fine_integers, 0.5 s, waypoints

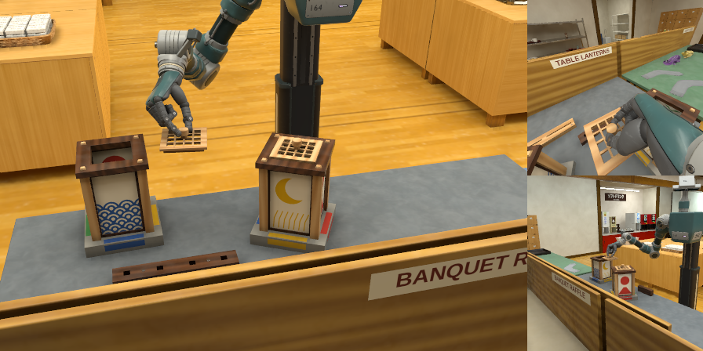R 415 -428 265, 54 34 -77, 57 -82 4, 8, tips 15 30 124, 15 61 125, 7 45 62, -10 43 56, -22 42 51. Base. Camera 1522 -504 800, -83 20 -51, 23 97 0
41499,-42823,26539,-26698,-8551,-9833,818,1489,2982,12404,1540,6118,12536,670,4482,6237,-988,4280,5644,-2186,4197,5112,0,0,0

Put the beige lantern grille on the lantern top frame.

39718,-54371,30054,-25830,-9975,-9611,0,1555,4071,12108,1674,5084,12224,668,4485,6229,-998,4303,5640,-2152,4202,5111,2,3,-1
